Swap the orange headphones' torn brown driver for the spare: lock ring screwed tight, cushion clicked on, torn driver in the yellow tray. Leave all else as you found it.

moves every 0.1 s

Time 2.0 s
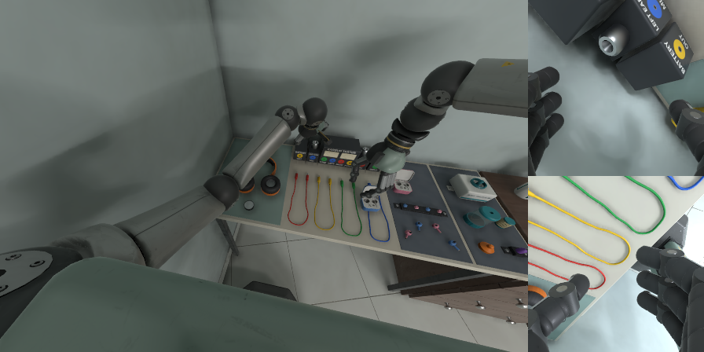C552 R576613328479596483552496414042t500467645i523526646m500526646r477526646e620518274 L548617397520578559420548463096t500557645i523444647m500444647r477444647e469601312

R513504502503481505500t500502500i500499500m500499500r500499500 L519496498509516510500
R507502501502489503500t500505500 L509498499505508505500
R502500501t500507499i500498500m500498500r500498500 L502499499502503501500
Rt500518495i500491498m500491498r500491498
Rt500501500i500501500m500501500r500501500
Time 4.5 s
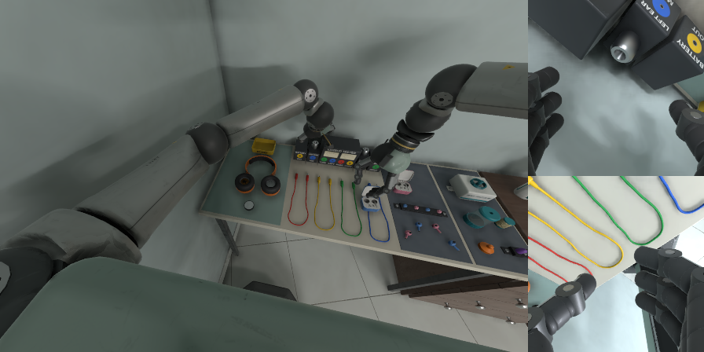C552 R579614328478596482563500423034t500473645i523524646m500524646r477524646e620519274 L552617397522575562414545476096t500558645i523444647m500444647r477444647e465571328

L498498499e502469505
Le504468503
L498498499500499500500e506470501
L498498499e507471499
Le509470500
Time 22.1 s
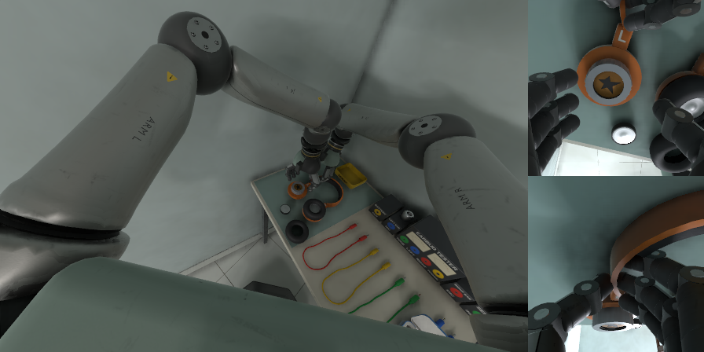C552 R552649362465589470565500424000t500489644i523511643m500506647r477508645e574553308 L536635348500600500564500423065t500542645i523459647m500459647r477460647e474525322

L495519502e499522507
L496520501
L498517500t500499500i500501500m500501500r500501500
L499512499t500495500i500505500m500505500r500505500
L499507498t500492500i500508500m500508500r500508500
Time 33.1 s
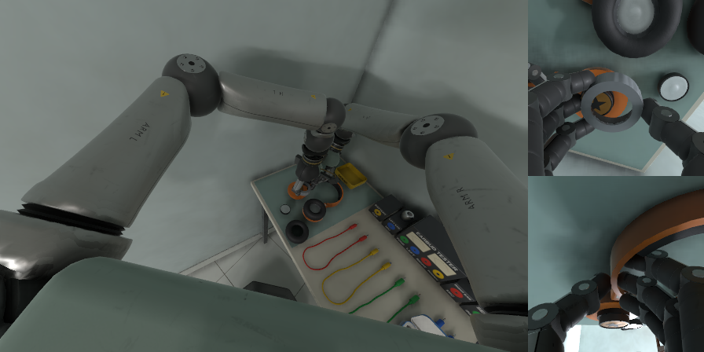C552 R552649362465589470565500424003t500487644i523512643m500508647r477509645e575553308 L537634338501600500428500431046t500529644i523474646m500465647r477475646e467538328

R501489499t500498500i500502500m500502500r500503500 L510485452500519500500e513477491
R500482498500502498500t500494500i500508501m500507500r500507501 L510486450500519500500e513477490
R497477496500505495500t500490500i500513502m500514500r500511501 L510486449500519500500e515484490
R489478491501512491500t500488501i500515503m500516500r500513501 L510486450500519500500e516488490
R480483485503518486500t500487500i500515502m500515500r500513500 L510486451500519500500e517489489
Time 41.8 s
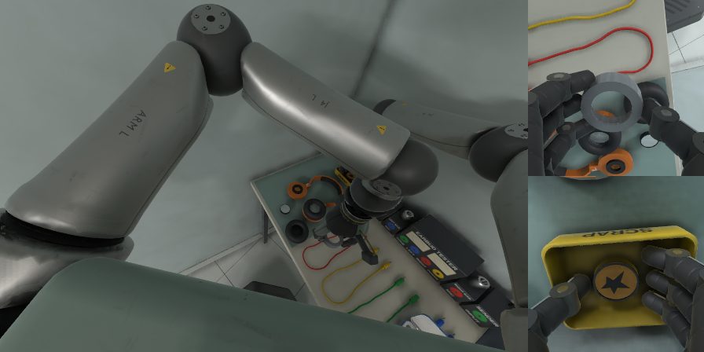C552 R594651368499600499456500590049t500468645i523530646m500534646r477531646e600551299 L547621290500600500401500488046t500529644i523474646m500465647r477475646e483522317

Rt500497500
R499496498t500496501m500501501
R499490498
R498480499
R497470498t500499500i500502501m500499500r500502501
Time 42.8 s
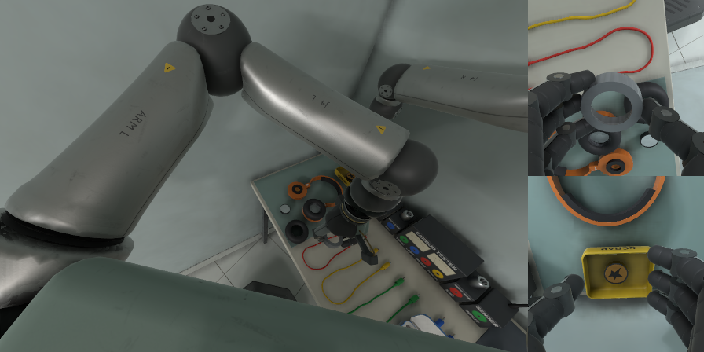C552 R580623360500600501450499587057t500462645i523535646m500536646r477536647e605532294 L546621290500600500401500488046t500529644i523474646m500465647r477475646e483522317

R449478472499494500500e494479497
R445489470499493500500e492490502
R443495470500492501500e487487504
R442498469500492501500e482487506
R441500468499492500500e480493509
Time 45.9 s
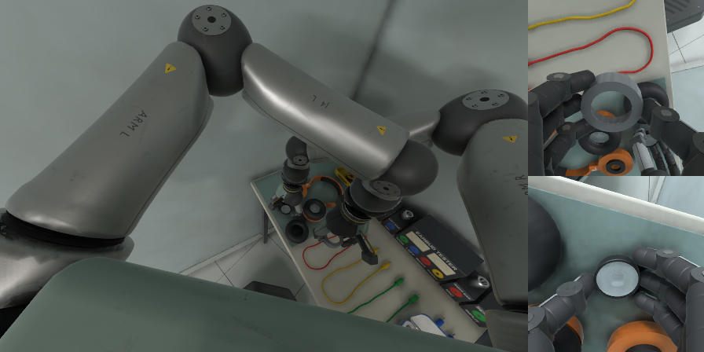C552 R521652328500600500428500569036t500474645i523523646m500528647r477523646e581542307 L547621290500600500401500488046t500529644i523474646m500465647r477475646e483522317

R499499499500500499500t500510496m500492498
R499496499t500511497i500495499m500488497r500495499
R499492500i500495499m500486497e500492499
R499483499e501487498
R499476499e503485497
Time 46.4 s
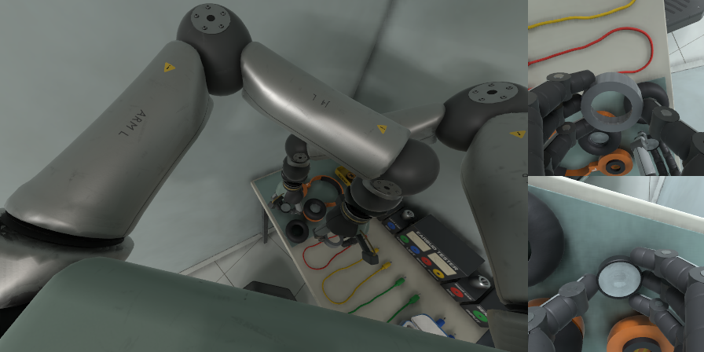C552 R521648328500600500428500569034t500476644i523521645m500528647r477518645e580539306 L547621290500600500401500488046t500529644i523474646m500465647r477475646e483522317

R499476499e503486497
R499482499e501490498
R499490500
hold
R499499499
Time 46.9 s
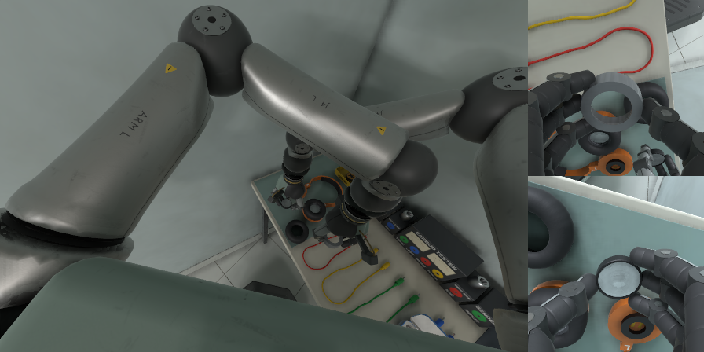C552 R521641328500600500428501569034t500476644i523521645m500528647r477517645e581534305 L547621290500600500401500488046t500529644i523474646m500465647r477475646e483522317

hold
R500499499500499500500
R501499502500493500500
R503499506500485500500
R507498512501473500500
R510497517501462500500e498490498
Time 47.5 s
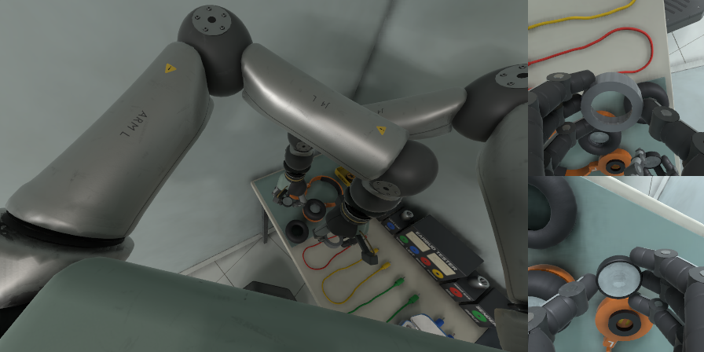C552 R523640331500600500414500551034t500476644i523521645m500528647r477517645e582533305 L547621290500600500401500488046t500529644i523474646m500465647r477475646e483522317

R511496520500455500500e495487498
R512496521500451500500e493486498 Lt500464484i500518495m500531490r500515496
R512497521501451500500e492486498
R512497521501451500500
R511496520501453499500e495496500
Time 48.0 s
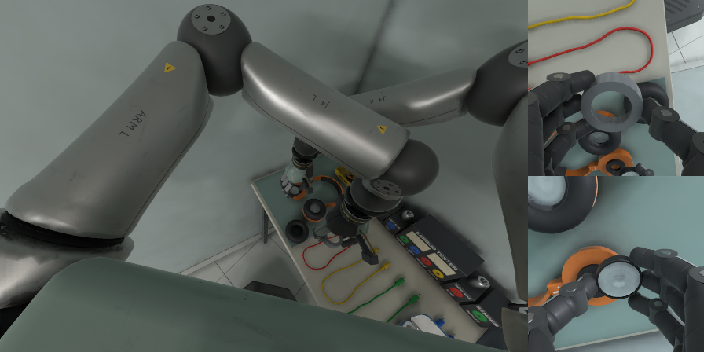C552 R530639343500600500406500465034t500476644i523521645m500528647r477517645e578525304 L547621290500600500401500488046t500529644i523474646m500465647r477475646e483522317

R510497518501457499500e497501501
R508498513500467500500e500505502
R505498508500479500500e502507502
R502499503500490500500e502505501
hold
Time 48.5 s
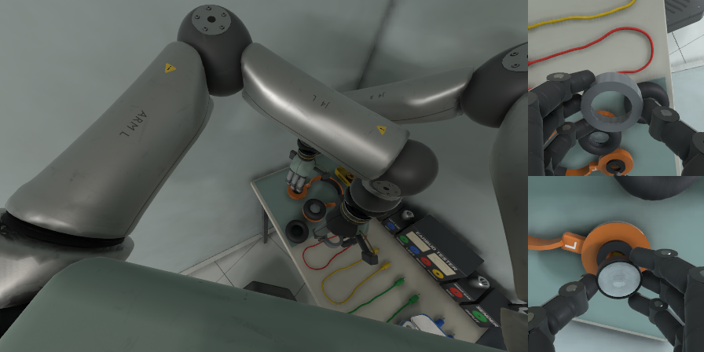C552 R533638349500600500436500423034t500476644i523521645m500528647r477517645e579527304 L547621290500600500401500488046t500529644i523474646m500465647r477475646e483522317

hold
hold
R499503499
R499508500
R499513500500499499500
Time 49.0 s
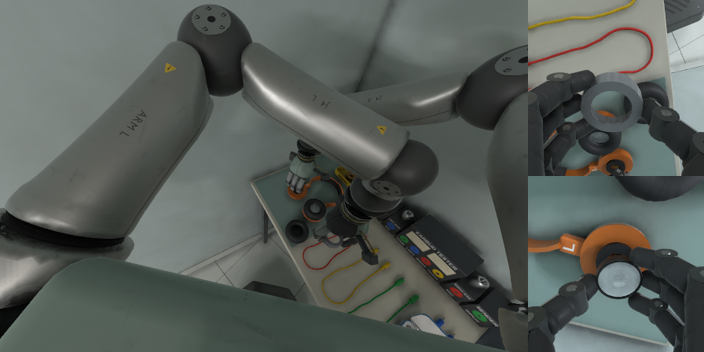C552 R533640350500600500436500423034t500476644i523521645m500528647r477517645e578528305 L547621290500600500401500488046t500529644i523474646m500465647r477475646e483522317

R499514501
R499513500
R500510499
R500506499
R499504499e503509501
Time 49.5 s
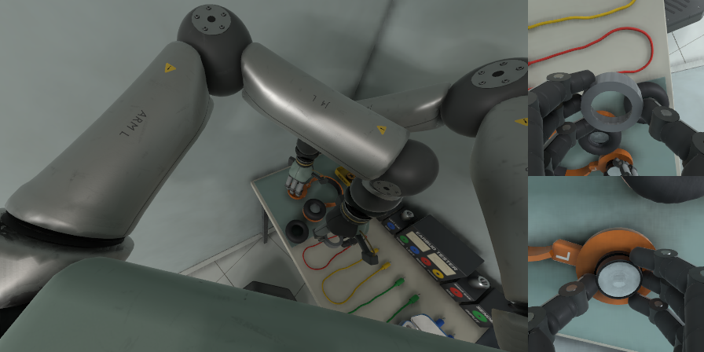C552 R533647350501600500437500422034t500476644i523521645m500528647r477517645e577532306 L547621290500600500401500488046t500529644i523474646m500465647r477475646e483522317

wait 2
R500501499500500500500
hold
Rt500507498i500497499m500489497
Rt500502499i500499500m500496499
Rt500499500i500501500m500501500
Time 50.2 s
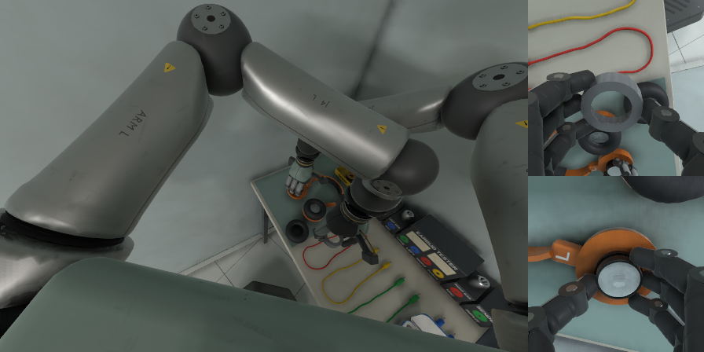C552 R533646350500600500437500422035t500476644i523521646m500528647r477517645e578533306 L547621290500600500401500488046t500529644i523474646m500465647r477475646e483522317

Rr500501500
Rt500499500i500501500m500501500r500502500
Rt500499500i500501500m500501500
Rt500497500i500503500m500503500r500504500
Rt500492500i500509500m500507500r500510501
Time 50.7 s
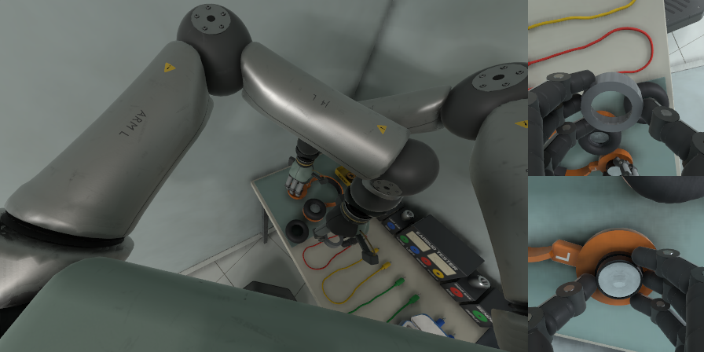C552 R533647350500600500437500422039t500474644i523523646m500530647r477520645e578533306 L547621290500600500401500488046t500529644i523474646m500465647r477475646e483522317

R499499499t500487500i500512501m500511500r500514501
R499494499t500490500i500510501m500513500r500513501
R499488499500499500500m500511500
R501480500500496501500i500503500m500501500
R504476502499491503500t500502500i500498500r500498500
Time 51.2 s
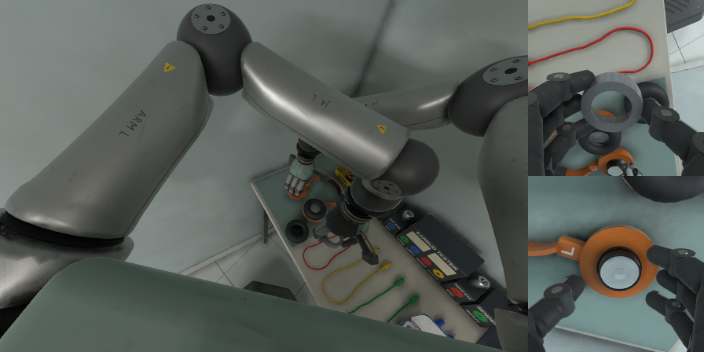C552 R534642350500600500439500421063t500463644i523535647m500543647r477535646e579530305 L547621290500600500401500488046t500529644i523474646m500465647r477475646e483522317

R510481506497482506500t500506500i500495500m500493500r500495500
R516488510496473509500t500509500m500491500e514501496
R520493512496466512500t500505500i500495500m500489500r500496500e517509497
R522497512497463515500t500504500i500495500m500488500r500496500e513513499
R522498512499462516500t500504500i500495500m500495500r500496500e509516501
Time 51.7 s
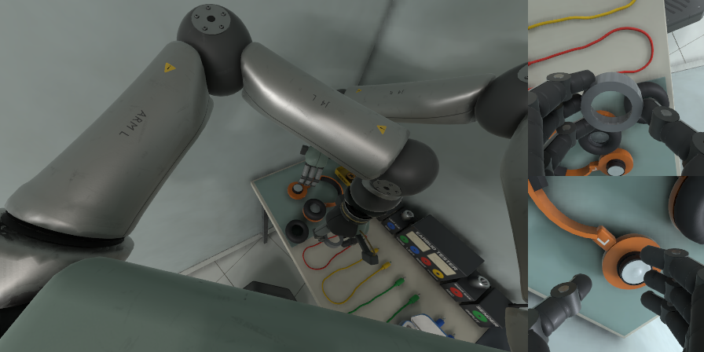C552 R542636355483598489487486402044t500469645i523529647m500531647r477529646e587531303 L547621290500600500401500488046t500529644i523474646m500465647r477475646e483522317

R522498513501462517500m500495500r500496500e504518503
R521498512503464517500t500502500i500499500m500499500r500499500e496517505
R519498511504467517500t500506499i500497499m500496499r500497500e490518507
R513498508504475513500t500500501i500499500m500499500r500501500
R508498504503484509500t500504499i500497500m500497500r500498500
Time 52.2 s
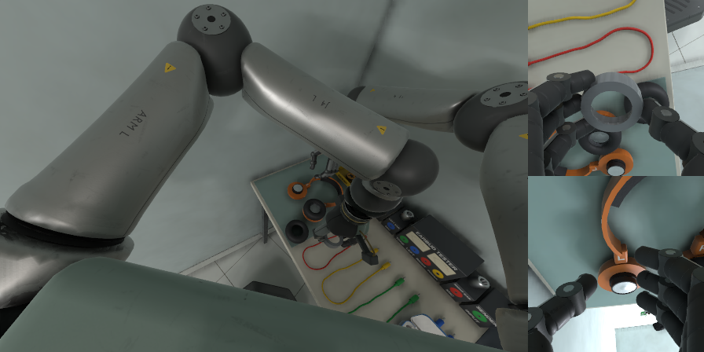C552 R552635361465591477546495411034t500474644i523525646m500526646r477525646e586539305 L547621290500600500401500488046t500529644i523474646m500465647r477475646e483522317

R503498501502492504500t500499500i500501500m500499500r500500501
Rt500499500i500501500
hold
hold
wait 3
R498500499
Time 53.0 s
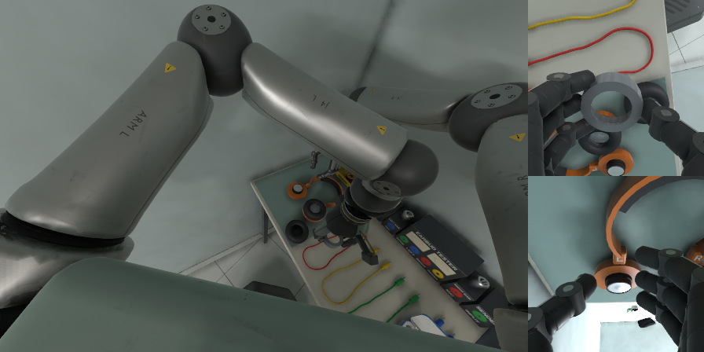C552 R553635362463589475555500417034t500474645i523525646m500525646r477525647e585539305 L547621290500600500401500488046t500529644i523474646m500465647r477475646e483522317

hold
hold
hold
R498505499500499500500 L497501506500498500500
R496513499500497500500 L495503514500495500500
R494521499499496500500 L492506527500491500500
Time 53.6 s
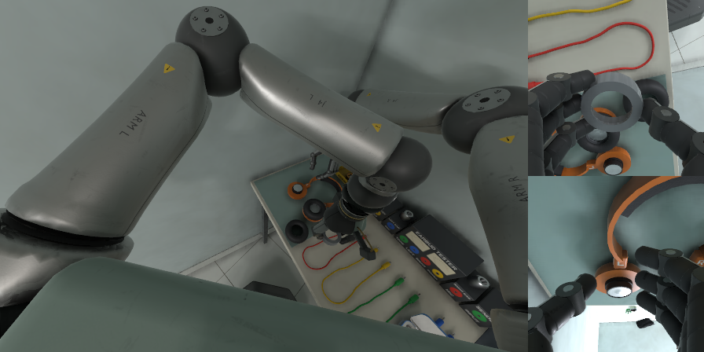C552 R553638363463589474557500418034t500474645i523525646m500525646r477525647e583541306 L546622293500600500401500485046t500529644i523474646m500465647r477475646e482523318

R494525499499496500500 L490509538500487500500
R495523499500497500500 L489511545500484500500
R498518499t500501500i500499500m500499500r500497499 L488511546500483500500e482509511
R499512498t500504500i500496500m500496500r500494499 L488511546501483500500e484508509
R499507498 L488511547501483500500e485511509
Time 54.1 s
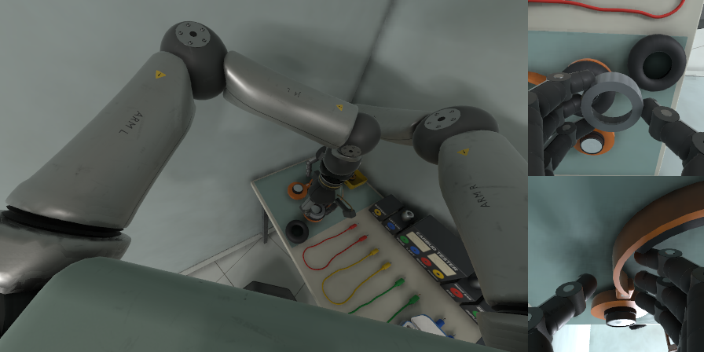C552 R551649362464589472560499420031t500475645i523524646m500523646r477523647e578549307 L541628317500600500410500457046t500529644i523474646m500465647r477475646e473528324

R499504498t500504500i500496500m500496500r500495500 L488511547501484500500e488512508
Rt500504500m500496500r500496500 L488512548500484500500e491512506
Rt500504500m500496500r500496500 L489513546500484500500
Rt500504500i500497501m500496500r500495500 L490513542501485499500
Rt500504500m500496500 L492516531501489499500
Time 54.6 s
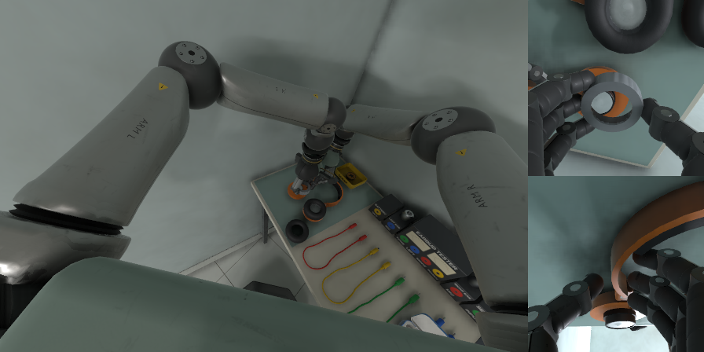C552 R552649363465589472560499420021t500480644i523523646m500518646r477517646e578550308 L536634341500600500425500434046t500529644i523474646m500465647r477475646e468534328

Rt500504500m500496500r500496500 L495517519501493500500
Rt500504500i500496500m500496500r500495500 L498514508
Rt500504500m500496500 L500509502
Rt500504500m500496500r500501500 L500504500
Rt500504501m500496501r500502500
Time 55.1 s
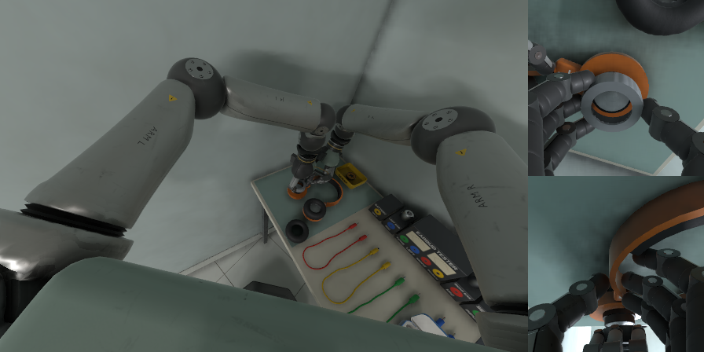C552 R551649363465589472560499420008t500486644i523523646m500512646r477512647e578550308 L534641348500600500431500428046t500529644i523474646m500465647r477475646e469539328

Rt500504500m500496500
Rt500499500m500495500
Rt500501500i500501501m500499500r500499500
Rt500514494i500494499m500493497r500492497
Rt500527485i500486496m500486493r500485494 L499500500
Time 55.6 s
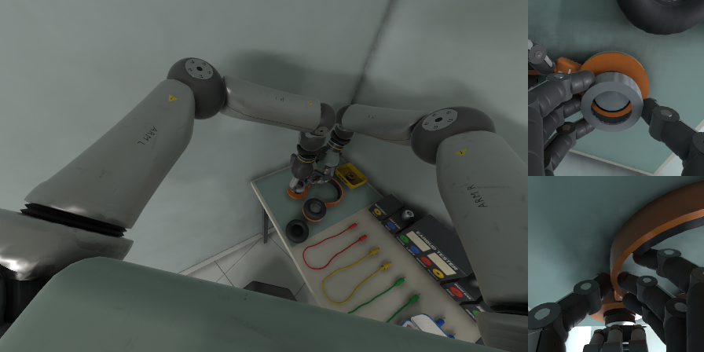C552 R552649363465589472560499420001t500490644i523522646m500508647r477512646e578550308 L534641348500600501431500428046t500529644i523474646m500465647r477475646e469539328

Rt500534477i500479493m500480489r500481491 L498502500
Rt500531478i500485494 L498505501
Rt500531479i500491497m500477488r500480491 L499508500
Rt500530479 L499510499
R499502498501500500500 L499510499
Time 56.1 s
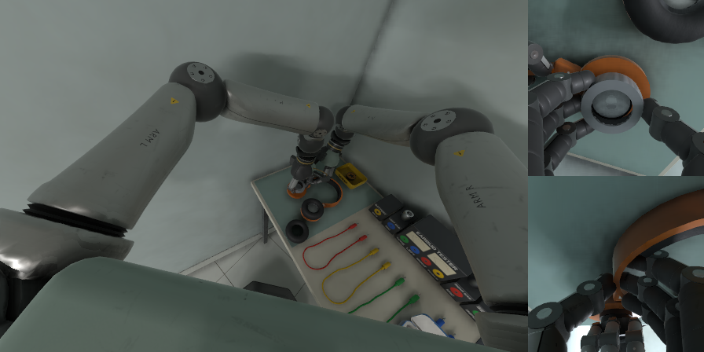C552 R551649363464589472561499421000t500492643i523513643m500508646r477511646e578550308 L534644349500600501431501428046t500529644i523474646m500465646r477476646e469541329

L499511499499500500500
Lt500463483m500526495r500516495
L498510499
L498509499
hold
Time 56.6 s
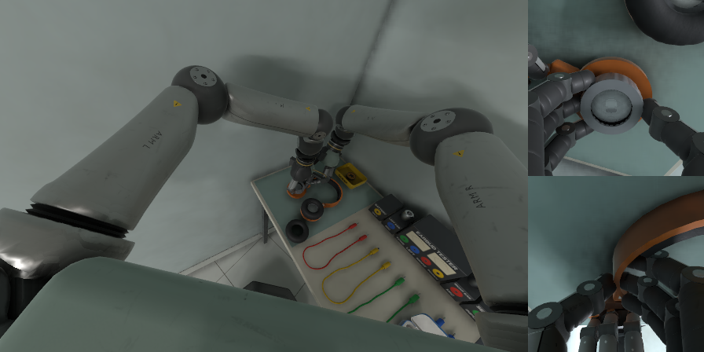C552 R551649363464589472561500421000t500492643i523513643m500508646r477511646e578550308 L534646349500600501431501427046t500529644i523474647m500465647r477476645e469542329

hold
hold
L498503500499506500500
L498503501499514500500e505497498
L498503501500527500500
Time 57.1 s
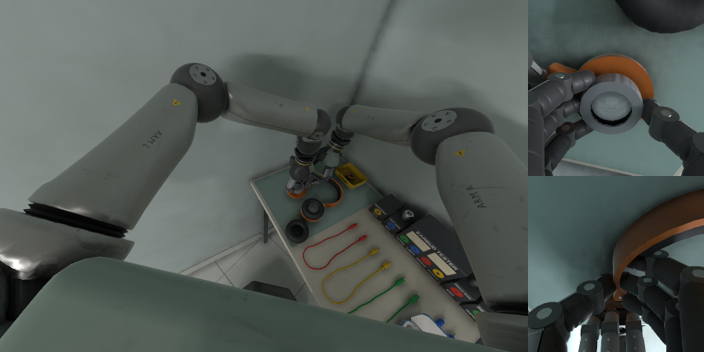C552 R551649363464589472561499421000t500492643i523513643m500508646r477511646e578550308 L534646350501600500421501438046t500529644i523474646m500465647r477475646e469541328

L499502501499539500500i500518494m500527493r500518494
L499501501499549500500e512487494
L500501501500554501500
Rt500530480i500490496 L500501501500556501500
L500501501500557500500e507498497
